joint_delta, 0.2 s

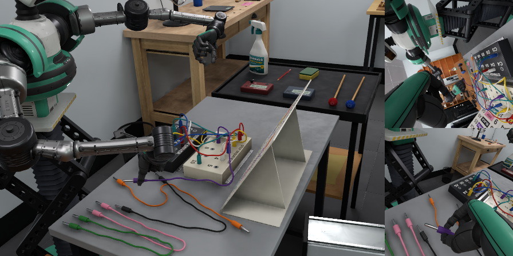R joints 39 63 -42 85 111 -97 -70, 367 -322 920, -39 2 -92, -1 100 3, 1, tips 15 36 125, 16 59 127, 6 45 63, -10 43 56, -22 42 51. L joints 95 30 -120 30 0 110 -6, 563 202 1075, 26 -86 -43, 95 30 -1, 8, tips 15 -30 124, 15 -63 125, 6 -43 74, -10 -40 66, -22 -39 59. Torso joints 314. Base. Camera 580 -1249 1550, -6 89 -46, 100 3 -7

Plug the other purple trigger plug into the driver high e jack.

R468562545591527580502499t501516494i502481493m500500500r500500500l500500500 L498498500494500502500501t500500500i500500501m500500500r500500499l501499499 B500500500
